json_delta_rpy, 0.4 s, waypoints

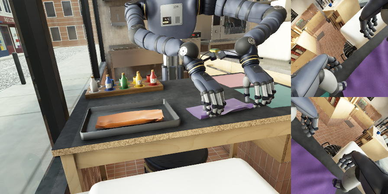R 652 137 39, 1 1 -100, 83 56 2, 40, tips 14 20 124, 21 74 125, 4 74 125, -13 75 122, -28 77 110. L 581 296 39, 1 1 -100, -98 -22 -1, 39, tips 15 -20 124, 21 -74 125, 4 -74 125, -13 -75 122, -28 -77 109. Base. Camera 1254 11 311, -93 -16 -34, -15 99 -7

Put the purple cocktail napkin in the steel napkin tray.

{"right": {"position": {"x": -13.0, "y": -5.9, "z": -14.4}, "rotation": {"roll": 0.1, "pitch": -0.5, "yaw": 0.3}, "thumb": {"thumb_x": 0.1, "thumb_y": -0.3, "thumb_z": 0.0}, "index": {"index_x": 0.0, "index_y": 0.1, "index_z": 0.0}, "middle": {"middle_x": 0.0, "middle_y": 0.1, "middle_z": 0.0}, "ring": {"ring_x": 0.0, "ring_y": 0.1, "ring_z": 0.0}, "little": {"little_x": 0.1, "little_y": 0.2, "little_z": 0.0}}, "left": {"position": {"x": -10.8, "y": -9.9, "z": -13.5}, "rotation": {"roll": 0.1, "pitch": -0.7, "yaw": 0.5}, "thumb": {"thumb_x": 0.1, "thumb_y": 0.3, "thumb_z": 0.0}, "index": {"index_x": 0.0, "index_y": -0.1, "index_z": 0.0}, "middle": {"middle_x": 0.0, "middle_y": -0.1, "middle_z": 0.0}, "ring": {"ring_x": 0.0, "ring_y": -0.1, "ring_z": 0.0}, "little": {"little_x": 0.1, "little_y": 0.4, "little_z": -0.1}}}
